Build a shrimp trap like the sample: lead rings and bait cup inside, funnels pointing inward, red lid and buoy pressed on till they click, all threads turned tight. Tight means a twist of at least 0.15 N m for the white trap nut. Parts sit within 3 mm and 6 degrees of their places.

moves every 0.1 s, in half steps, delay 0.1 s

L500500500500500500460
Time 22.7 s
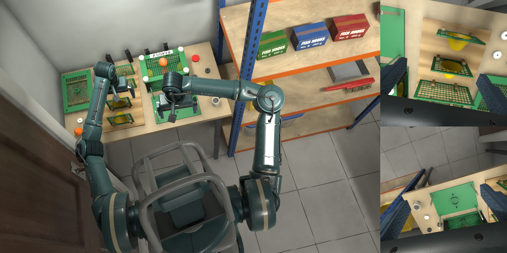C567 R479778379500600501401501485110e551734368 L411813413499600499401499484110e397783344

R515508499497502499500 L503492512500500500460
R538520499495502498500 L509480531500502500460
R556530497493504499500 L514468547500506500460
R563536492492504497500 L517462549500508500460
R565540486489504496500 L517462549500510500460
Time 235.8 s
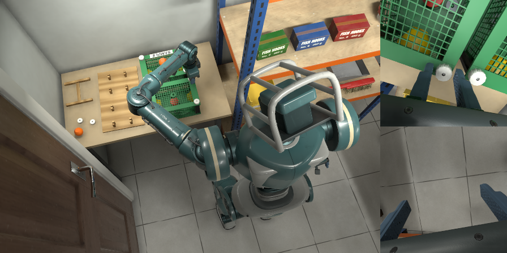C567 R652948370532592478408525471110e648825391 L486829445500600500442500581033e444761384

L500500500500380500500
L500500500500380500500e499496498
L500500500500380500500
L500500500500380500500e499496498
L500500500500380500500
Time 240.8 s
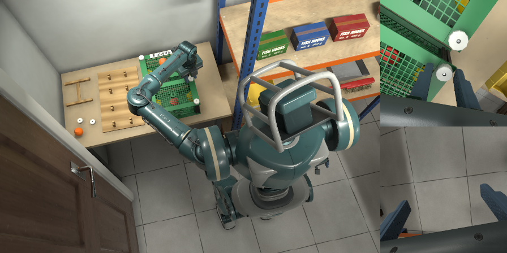C567 R652948370532592478408525471110e648825391 L486829445500600500571500570033e444761383

L500500500500386500500e500498500
L500500500500386500500
L500500500498388501500
L500502500498386501500e504498503
L500500500500386500500
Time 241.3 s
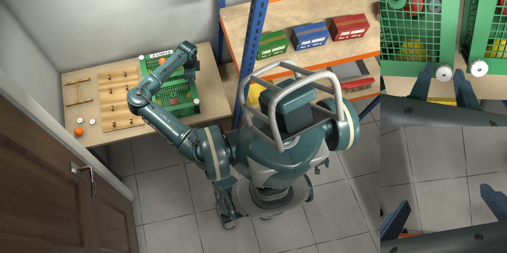C567 R652948370532592478408525471110e648825391 L486830445500600499474500597033e445761384

L500498500500388500500
L500500500500388500500e500498500
L500500500500386500500
L500500500500386500500
L499502498500386500500e499498498
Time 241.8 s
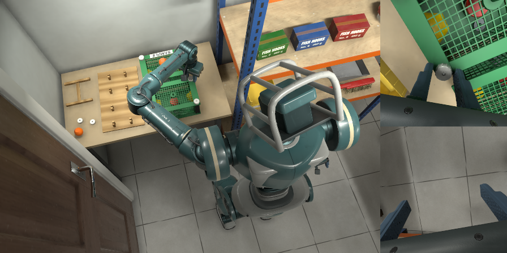C567 R652948370532592478408525471110e648825391 L486829445500600500403500525033e444761384

L500500500500386500500
L500498500500388500500
L500500500499388498500e500498500
L500500500500386500500
L500500500500386500500
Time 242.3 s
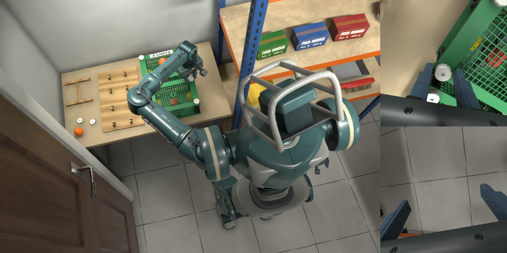C567 R652948370532592478408525471110e648825391 L485829445500600499431499428033e445760384

L502500499500386500500e499500498
L500500500500394500500
L500500500500434500500
L500500500500476500500
hold
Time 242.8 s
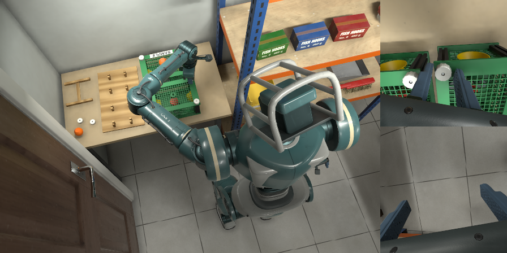C567 R652948370532592478408525471110e648825391 L486829445500600499495499400033e444761384

hold
L498500501500546500488e499496498
L498500501500592500500
L498500501500610500500
L500500500500612500500e499498498
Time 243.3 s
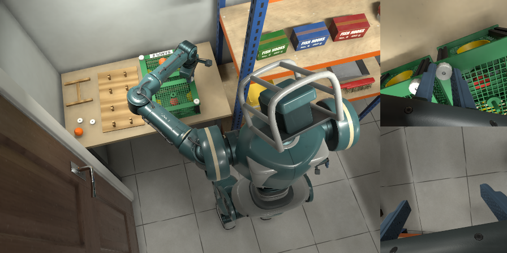C567 R652948370532592478408525471110e648825391 L485829445500600500445500416024e444761384

L500502500500612500500
L500502500500612500500
L499500498500612500500e500498500
L497500499500612500500
L497502499500612500500
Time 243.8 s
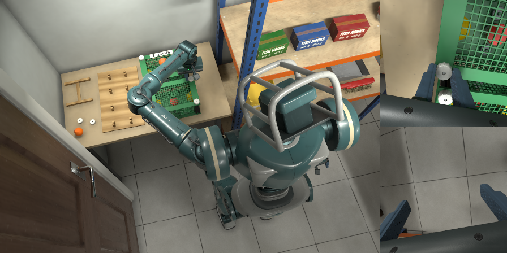C567 R652948370532592478408525471110e648825391 L486829445500600500400500505024e445761384

L497502499500612500500e499502498
L497500499500612500500
L497500499501612502500
L496500500501612502500e499498498
L496500500501612502500
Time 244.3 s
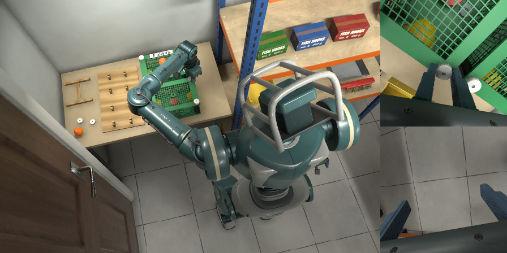C567 R652948370532592478408525471110e648825391 L486829445500600500454500589024e444761384

L496500500501612502500
L496500500501610502500e499498498
L496500502501610502500
L496500502501604502500
L498500501500566500500
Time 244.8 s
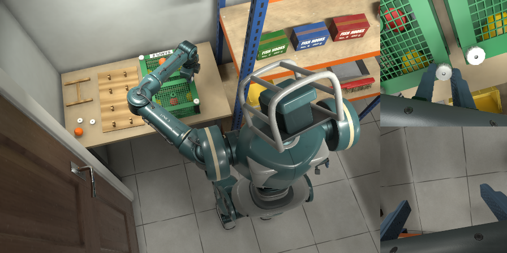C567 R652948370532592478408525471110e648825391 L485829445500600500551500586025e444762384

L500500500500526500500
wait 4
L502502499
hold
hold
L502502499500500500504
L501502497500506500500e499494498
L501502497500538500500e500494500
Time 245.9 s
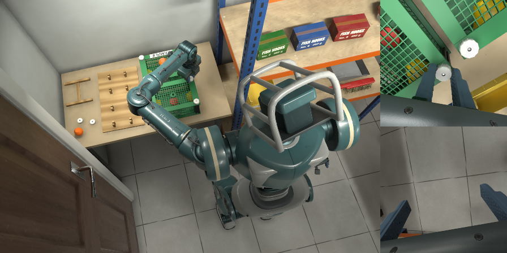C567 R652948370532592478408525471110e648825391 L485829445499600500560500580024e444761384

L501502497499572498500
L499502498499574498500
L500502500500556500500
L498502501500540500500
L500502500500530500490
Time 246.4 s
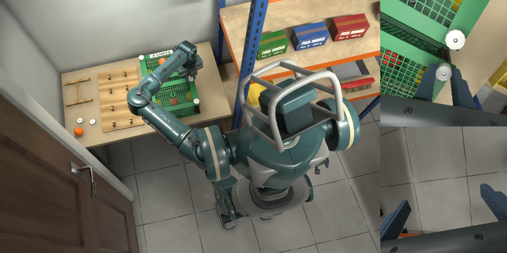C567 R652948370532592478408525471110e648825391 L485829445500600500591500541024e444762383

L500502500500524500500
L500502500500518500500
L500502500500514500500
L500502500500512500500e501492497
hold
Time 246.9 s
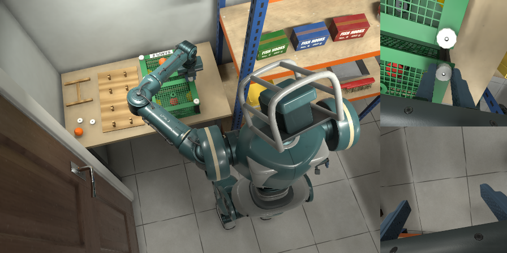C567 R652948370532592478408525471110e648825391 L485829445500600499597500525024e444761384

hold
hold
L500502500500502500511
hold
hold
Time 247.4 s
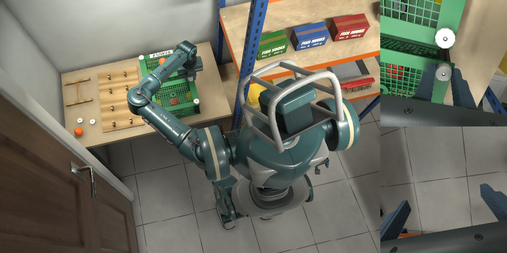C567 R652948370532592478408525471110e648825391 L485830445500600499597500523034e444761384

hold
L500486500
L497466499
L488460497500482500505
L473474495500454500500
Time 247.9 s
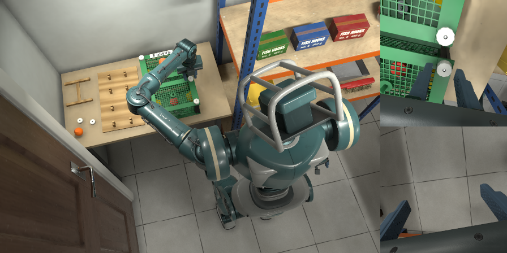C567 R652948370532592478408525471110e648825391 L484824444500600499596500527038e444759383

L460488495500434500500
L453496494500426500500
L457500494500432500500e486494480
L469502495500448500500
L480500496500468500500
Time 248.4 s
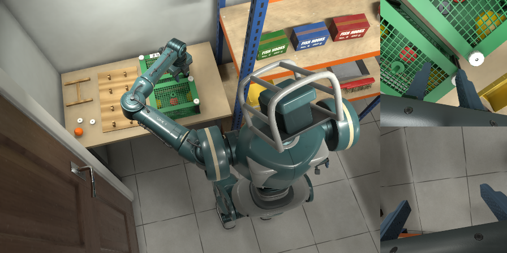C567 R652948370532592478408525471110e648825391 L474823443500600500565500576040e440758377

hold
hold
hold
B501503500
B506509500
B511517499
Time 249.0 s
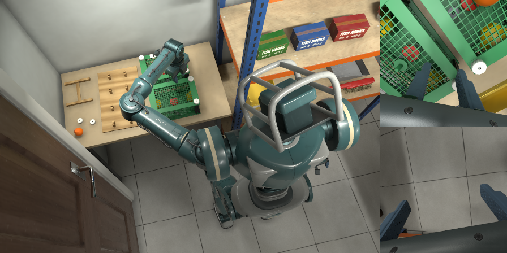C567 R651948370532592478408525471110e646825392 L472823443500600500560500580040e437758377

B515523499
B515525500
B513523500
B509516499
hold
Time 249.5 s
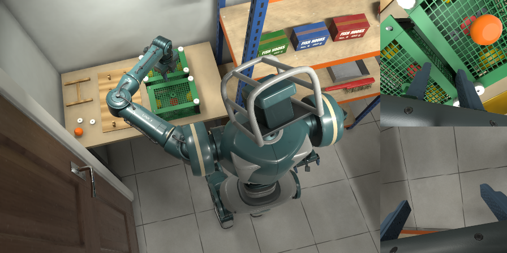C567 R639948374532592477408525471110e635825395 L460823447500600500561500580040e426758381

hold
hold
hold
hold
hold
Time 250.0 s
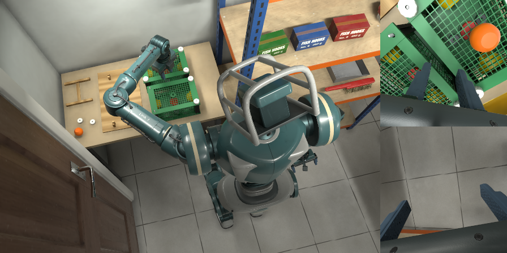C567 R638948374532592477408525471110e634825396 L459823448500600500561500580040e425758382

L500496500
L497480499500498500500
L492462497500492500500
L475460490501472502500
L455472482499452503500
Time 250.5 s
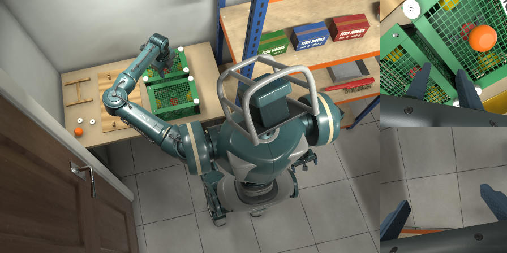C567 R638948374532592477408525471110e634825396 L457817447500600500557500582040e424756379

L439494476499438503500
L434512474500428504500
L430520472501424506500e480500459
L430520472501424506500
L430520474503424505500
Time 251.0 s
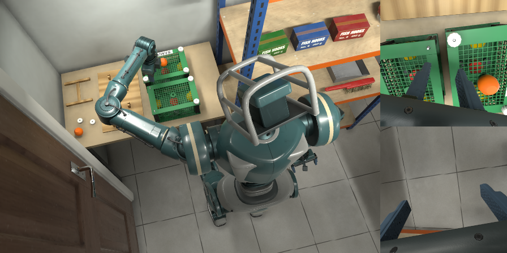C567 R638948374532592478408525471110e634825396 L440818440496600499497501600040e418756369

L430520474503424505500
L429520473504426505500
L429520473504424505500
L430520472504424505500e490506470
L431520474505424506500e491500469
